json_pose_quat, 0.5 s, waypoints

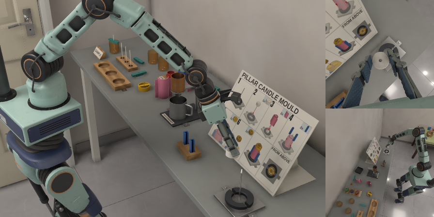R 382 -560 199, 25 -37 -90, -67 -73 11, 42. Base. Camera -536 -1327 1078, 54 66 -53, 77 -64 -2
{"arm": {"position": [0.382, -0.560, 0.199], "rotation": [0.131, 0.911, -0.343, 0.188], "gripper": 0.042}, "base": [0.000, 0.000, 0.000]}

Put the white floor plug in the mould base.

{"arm": {"position": [0.371, -0.617, 0.196], "rotation": [0.090, 0.899, -0.364, 0.224], "gripper": 0.033}}
